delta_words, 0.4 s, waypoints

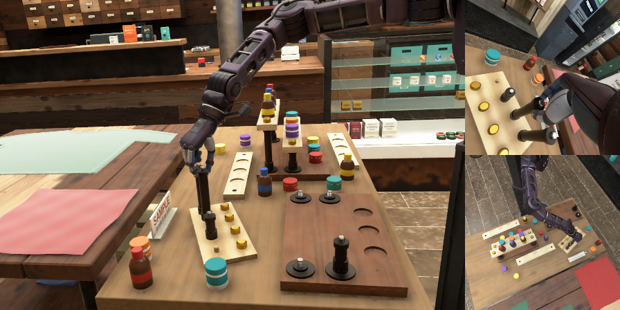R -95 326 806, 0 100 0, -76 0 -64, 11, tips 13 21 104, 13 54 105, 6 37 59, -8 33 53, -18 33 48. Base. Camera 477, -2 34 94, 100 7 0

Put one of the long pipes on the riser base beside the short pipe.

R right 39 up 42 near 12 ccw 11 close 11t504533485i506469484m500500496r500500497l500500497 B500500500
